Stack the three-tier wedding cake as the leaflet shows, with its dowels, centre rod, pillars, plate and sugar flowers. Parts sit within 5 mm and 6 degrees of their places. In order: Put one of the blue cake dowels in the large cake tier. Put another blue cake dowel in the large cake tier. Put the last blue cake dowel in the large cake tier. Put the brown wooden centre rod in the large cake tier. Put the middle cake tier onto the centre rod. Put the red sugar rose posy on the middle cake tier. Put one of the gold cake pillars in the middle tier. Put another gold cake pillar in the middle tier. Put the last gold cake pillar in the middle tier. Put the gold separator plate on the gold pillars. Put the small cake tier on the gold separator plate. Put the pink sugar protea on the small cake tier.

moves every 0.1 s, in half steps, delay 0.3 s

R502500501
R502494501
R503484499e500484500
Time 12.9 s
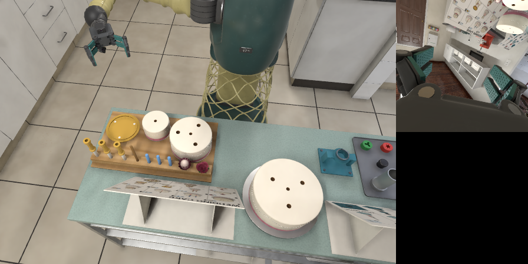C558 R422655425541507409591503541112e395679594

R501470498e499470497
R503458499e499460497
R502452501e501458498
R502448501e500454500
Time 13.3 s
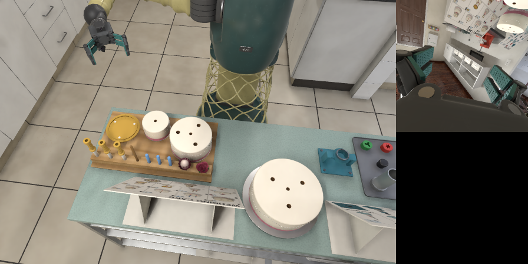C558 R422653425541507409591503541112e395678594

R502456501e502454501
R503456499e500456500
R503454499e500456500
R502454501e501454498
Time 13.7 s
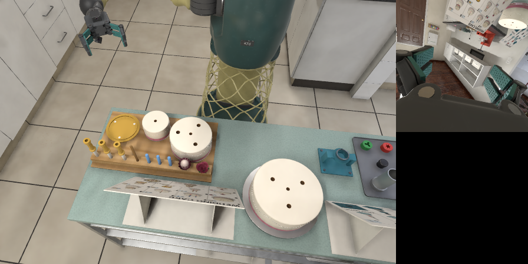C558 R422642425541507409591503541112e395668594

R502454501e502454501
R500454500e500456500
R501456498e500456500
R503466499e502460501
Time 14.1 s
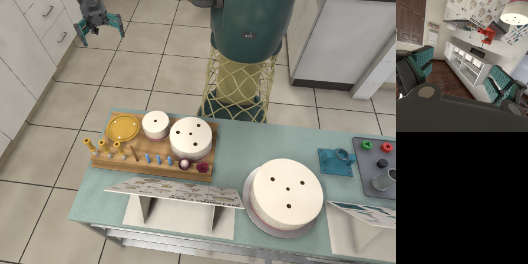C558 R422632425541507409591503541112e395658594

R502478501e502470501
hold
hold
hold
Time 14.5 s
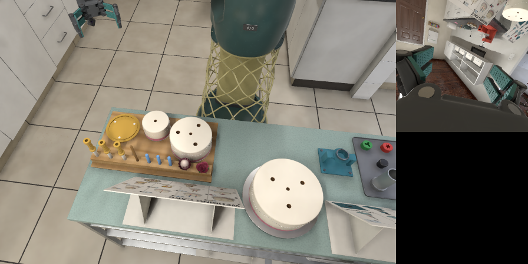C558 R422624425541507409591503541112e395649594

R503498499
hold
R506502496500500504460
R509514486501500515460
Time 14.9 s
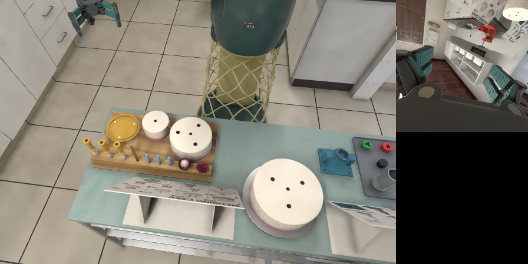C558 R421624425541507409591503541112e395647594

R517530472501498530460
R527546457502496546460
R535558447503494555460
R539564444503492559471
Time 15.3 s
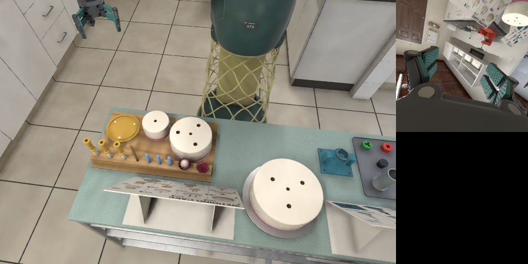C558 R423626423540510409591510541086e395646593

R539566444504488562500
R539564444506486562500
R537564443506484562500
R537564443507480560500
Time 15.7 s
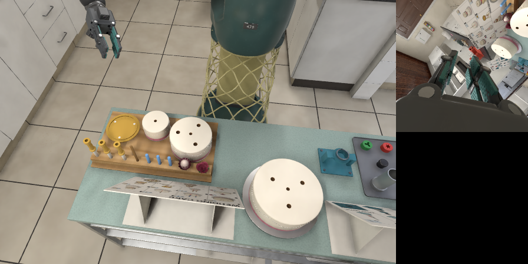C558 R430639411537528411576545546030e389637582

R537564443508478559500
R539564444508476559500
R539564444510474557500
R539564444511472556500
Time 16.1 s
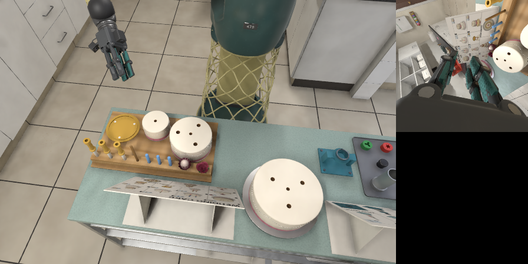C558 R437652400533545417547569556030e382635563

R539564444511470556500
R536564445512468554500
R536562445513466550500
R538562446516464549500
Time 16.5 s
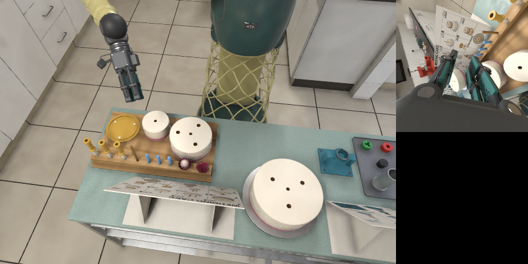C558 R446668386524564427497575566030e377639538

R540564445516462547500e518526374
R539562444517460545500
R536564445518458543500
R536562445520458542500
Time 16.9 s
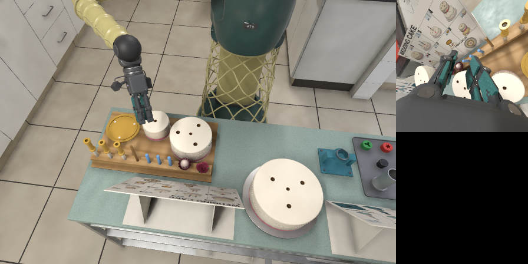C558 R454682374515578440452559565030e378644512

R538562446521458540500
R538562446522454538500
R533560453521456534500e548508398
R523552468520464527500e536512428
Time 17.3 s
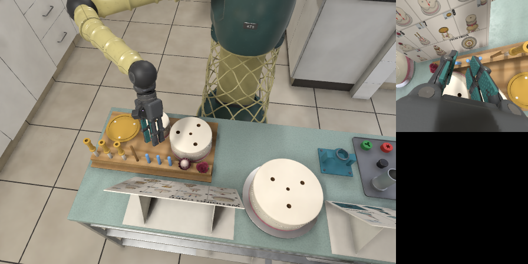C558 R461696362504589455419530551030e384648486

R512542485514474518500
R504522495506486511500
hold
hold
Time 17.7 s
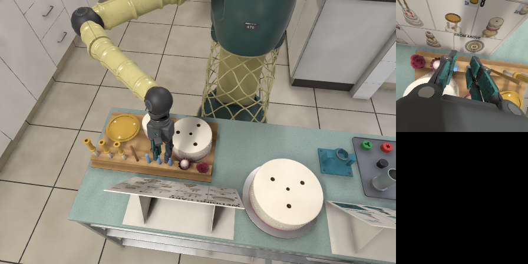C558 R467709353495595469403503526030e393650465

hold
R511518504
R521536506
R518542505
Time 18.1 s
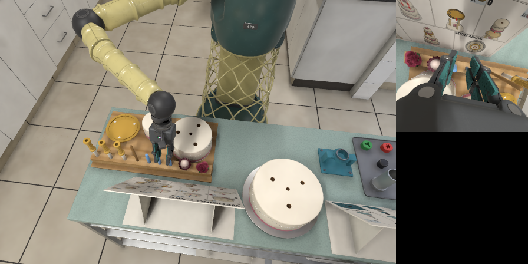C558 R468710352493595470402499522030e395650462

R506534500e503518499
R501520503e502516501
hold
hold
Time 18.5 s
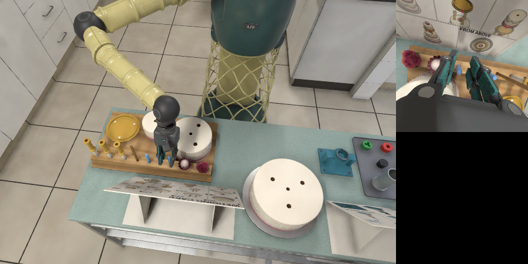C558 R470717353493595470402499522030e396652461

hold
hold
hold
R500498500500500500470
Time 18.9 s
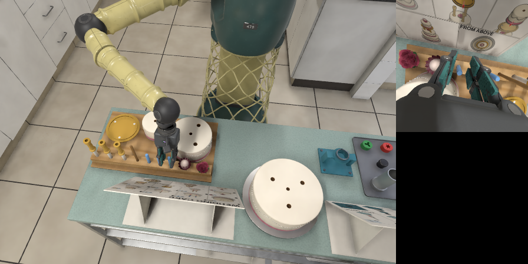C558 R470719353493595470402500522030e396654461

hold
hold
hold
hold
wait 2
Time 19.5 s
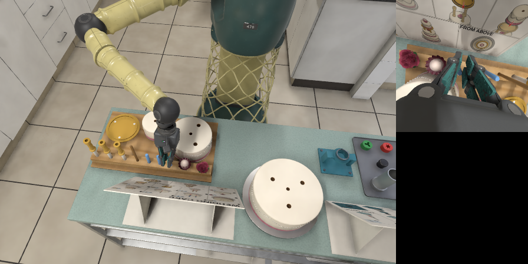C558 R470719353493595470402500522012e396654461

hold
R503474499
R503448499
R504428500500498500500e499472497
R511420500500494500500e499472497
R528414494502490501500e510468480
R552418488503488499500e520470465
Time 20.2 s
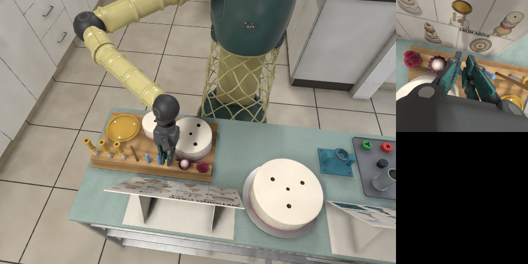C558 R470714353493595470402500522012e396651461

R577440483503488499500e533480448
R595462481500488500500e543488437
R605484478500488500500e549496433
R607494479500490500500e554494431
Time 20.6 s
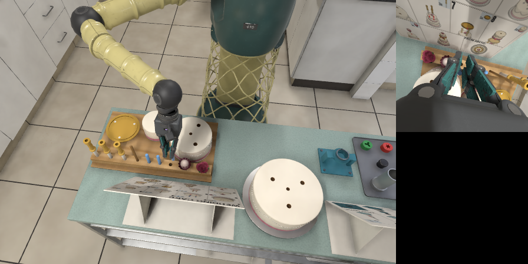C558 R476696352495595470401500516012e397645458

R605498478500490500500e558498432
R605494478500488500500e562502434
R607492479500490500500e566500435
R607498479498490499500
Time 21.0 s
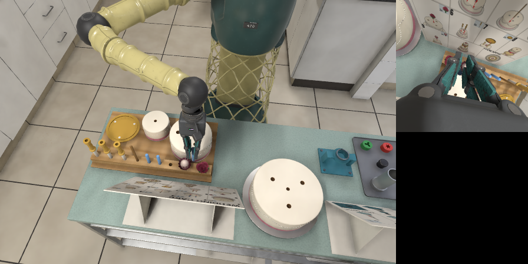C558 R498691348498596471400500507012e408643443

R607496479498490499500e567496442
R605494478500490500500e573500442
R604496480500488500500e574502447
R607494479498488499500e580496447
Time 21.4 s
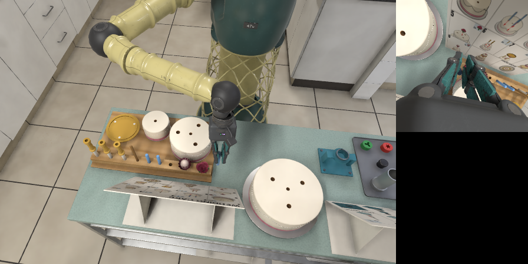C558 R521690343500596471400500499012e423642429

R607498479498490499500e578498453
R605496478498490499500e582498454
R605494478498490499500e584498459
R606496481498490499500e585500462
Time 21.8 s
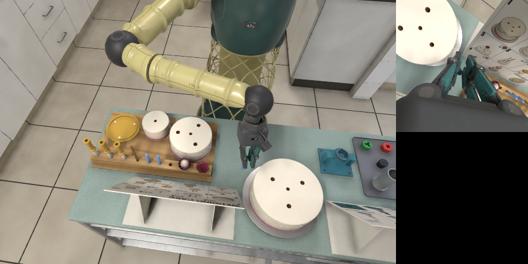C558 R541689339502596471400499492012e440642416

R607492479498490499500
R606500481498490499500e589498468
R605494478498488499500e590500472
R598498480498488499500e588504478
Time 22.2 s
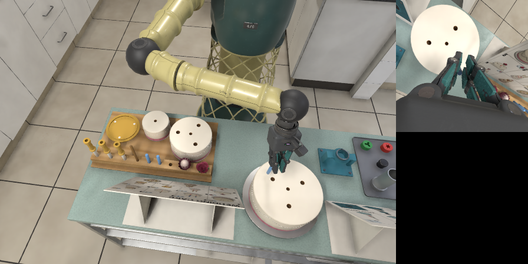C558 R567688333504596471401500483012e459641407

R579508485498492499500e568506485
R550524491498494499500e544514491
R523520496
hold
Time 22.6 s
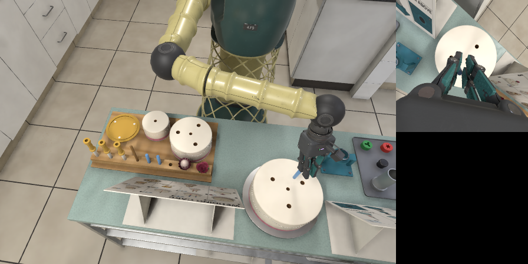C558 R587688329507596471403500476012e479640400

hold
hold
R497508497500498500500
R496518494
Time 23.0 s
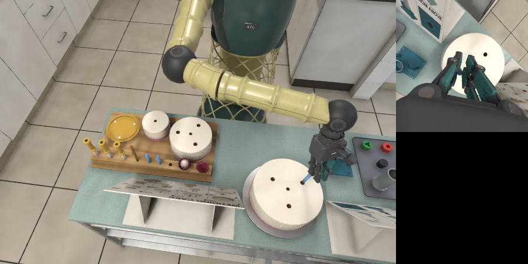C558 R597691328508595471404500473012e485642399

R496526494
R499532497
R500546500e499532502
R499560502e499538502
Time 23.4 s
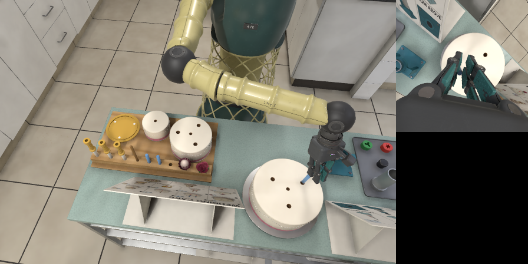C558 R596693327508595471404500472012e485643399

R499568502e501540503
R500564500
R502550501
R501534503
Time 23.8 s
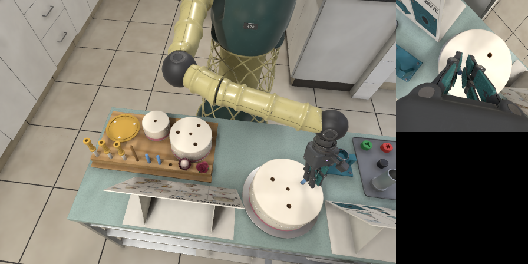C558 R596703327508595471404500472012e485649400

R499514502
hold
R500498500
hold
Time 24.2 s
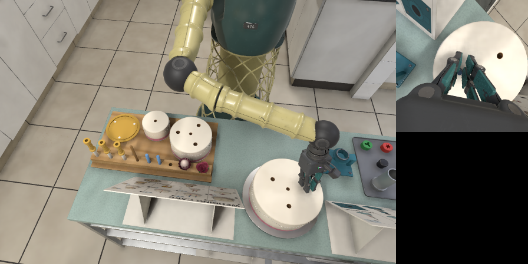C558 R596714327508595471404500472012e485654400

R500500500500500500518
hold
hold
hold
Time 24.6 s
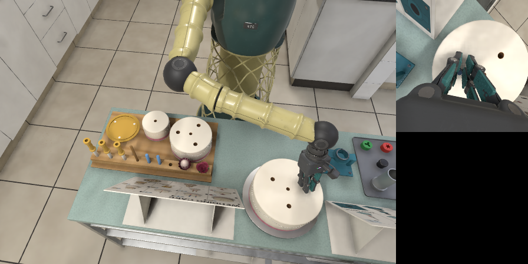C558 R596715327508595471404500472012e485654400

hold
hold
R481480504500504500500e482494502
R458464510502510501500e461488506
R425472516502512501500e432492515
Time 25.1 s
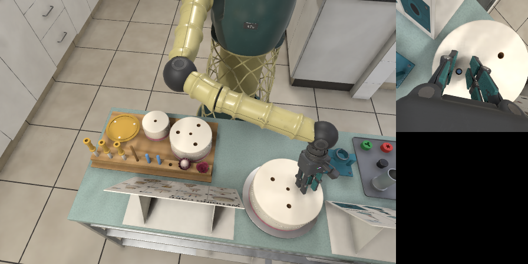C558 R596715327508595470404500472030e485654400

R402492520500512500500e412496522
R391504522502512501500e401502530
R391504522503512499500e404500534
R391504522502512501500e404500538
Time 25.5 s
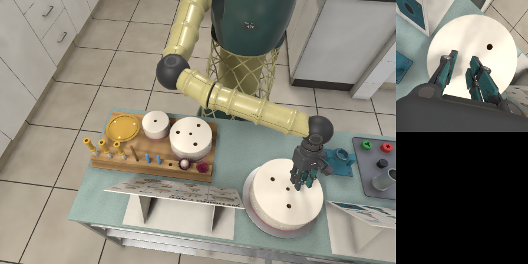C558 R590710328507595471403500476030e477652402

R391502522502512501500e413498537
R391502522502512501500e413496542
R391502522502512501500e416498545
R391502522502512501500e417496549
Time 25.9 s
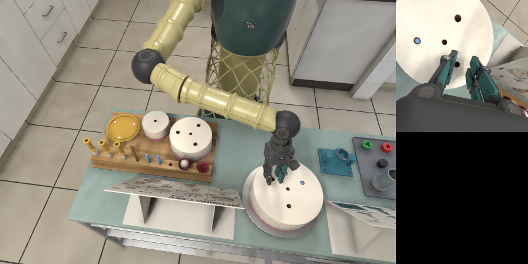C558 R564710334504595470401500486030e456652409

R390504524502512501500e417496554
R391504522502512501500e420498557
R389504522500512500500e423500561
R393502521500512500500e427498562
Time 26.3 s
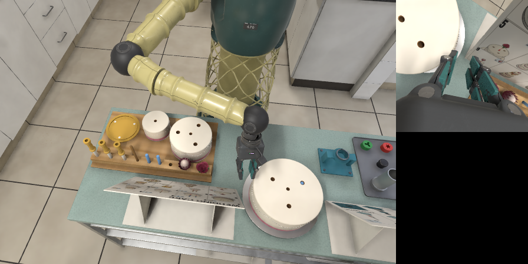C558 R540710338502595470400500495030e437652419

R393500523501512503500e434496560
R393500523501512503500e438494562
R393502521500512500500e438494566
R391502522500512500500e442496568
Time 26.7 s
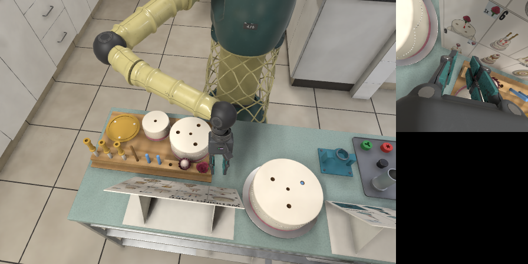C558 R516711343499595470400501504030e419652432

R393502523500512500500e446498569
R393502523500512500500e450496569
R393502523499512502500e455494566
R395504522499512502500e456496569
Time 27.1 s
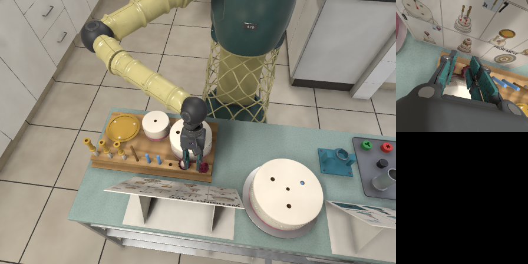C558 R492712348496595470401500513030e406651447

R402510520500512500500e463496563
R437528514500510500500e478506541
R472542506e495516513
R496532500
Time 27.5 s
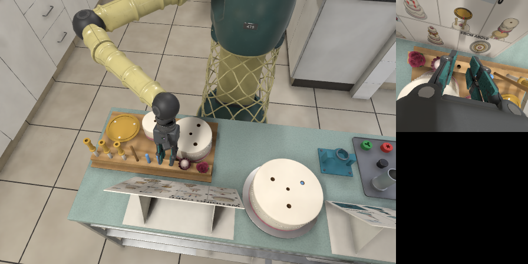C558 R468712353493595470402500522030e395650462

hold
hold
R502500501
hold
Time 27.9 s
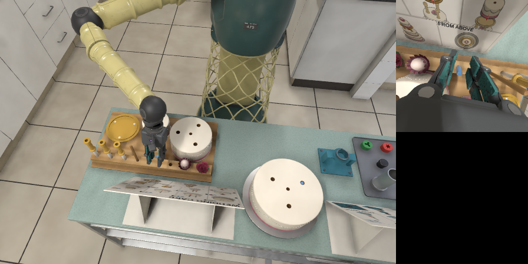C558 R459719354492595470404500526030e392652468

hold
R503500499
hold
hold
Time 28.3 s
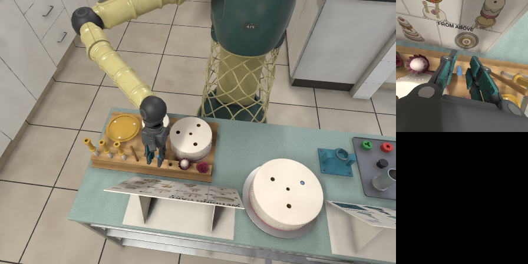C558 R459719355492595470404500526030e392652468

hold
R502498501500502500470
hold
R502500501
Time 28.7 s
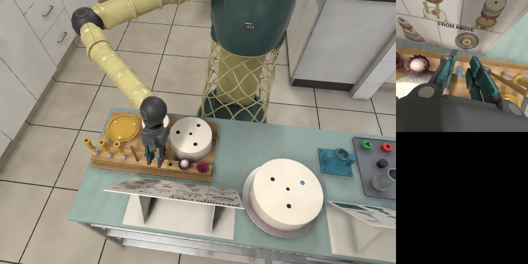C558 R459719354492595470404500526030e392652467

hold
hold
hold
hold
hold
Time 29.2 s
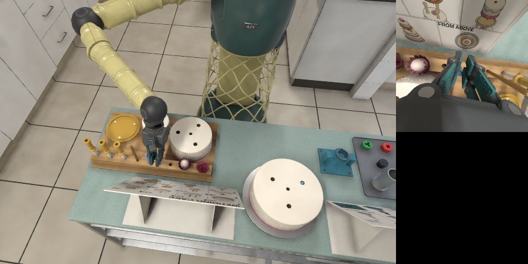C558 R459719354492595470404500527012e392652467

R502476501
R502448501
R503426499500498500500e497474501
R509420499502496501500e502476494
R527416496502492501500e505474487
R550418493500490500500e513468473
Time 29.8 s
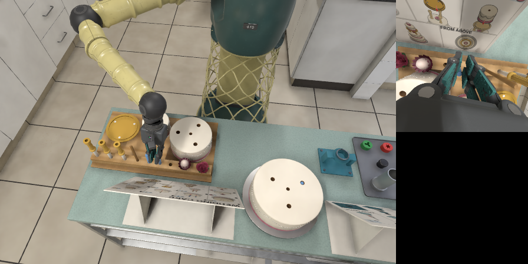C558 R459712355492595470404500527012e392649468

R576438491500490500500e523480457
R594460489502490501500e532488444
R603480488502490501500e543494433
R605494489500492500500e544500435
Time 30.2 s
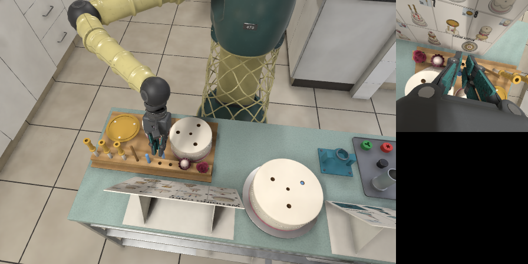C558 R467695354494595470402500521011e393643465

R607496490500492500500
R607496490500490500500e551494434
R607494490500490500500
R607494490501492498500e557500436
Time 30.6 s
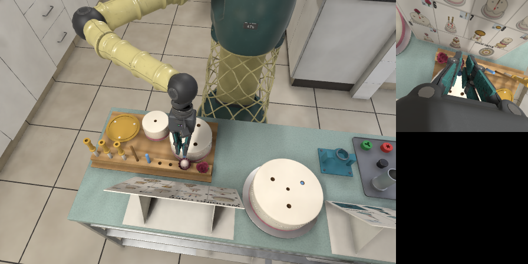C558 R486691352495595470401500515011e402642451

R607492490501492498500e560502437
R607498490500492500500e563502436
R605496484498492499500e568496440
R602494479498490499500e570496441
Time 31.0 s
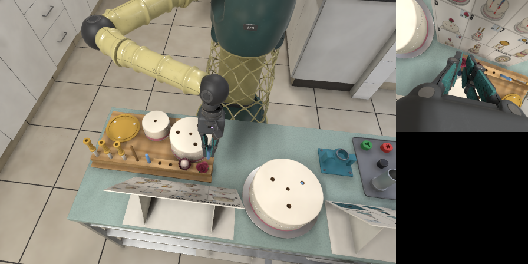C558 R512690349498596471400500508011e414640437

R601494472498490499500e577500444
R598494463498492499500e579500445
R595496453498492499500e585500447
R592496445498490499500e585500451
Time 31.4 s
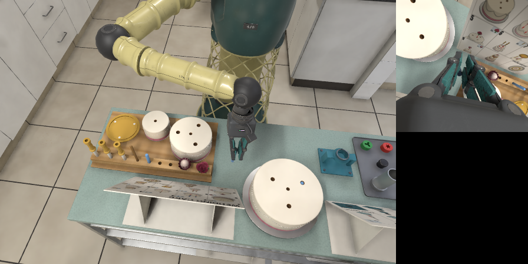C558 R535689345499596470400500501011e429640423

R585496436498490499500e588500455
R578496429498490499500e584500459
R572496423498490499500e590498462
R566496418498492499500e590498466
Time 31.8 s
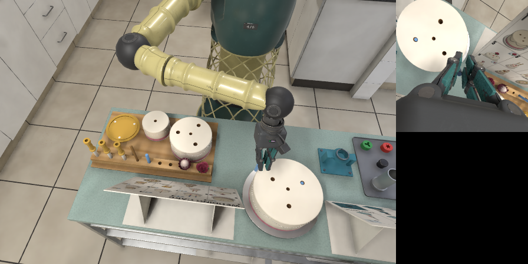C558 R556688334501596471400500494011e448640412

R562496417496492499500e588498472
R557500419496492499500e589500474
R544512435496492500500e571504482
R527524459496494500500e545510489
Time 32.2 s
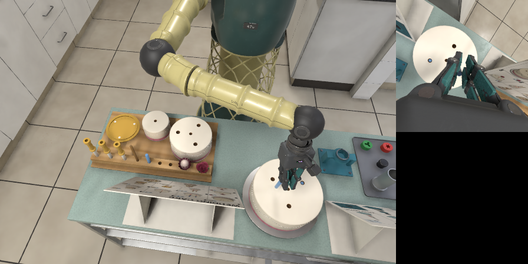C558 R571687318503596471401500488011e468639403

R510516480e519512496
R498504493e503504499
Re498498499
hold
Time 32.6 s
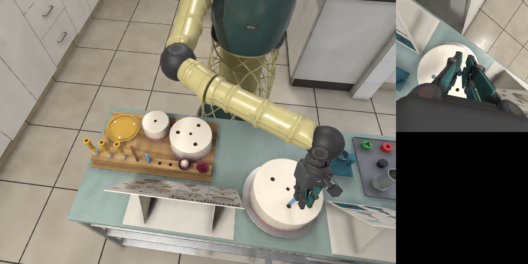C558 R580690306505595471402500483011e484640399

hold
hold
hold
R499498502
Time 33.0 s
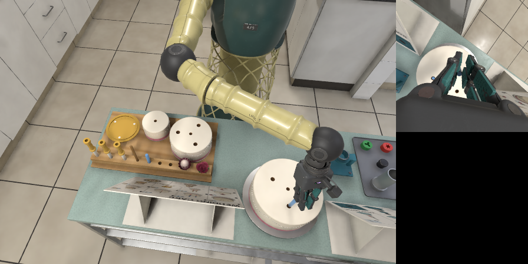C558 R580690305505595470402500483011e484641399

hold
R497498501
hold
hold
hold
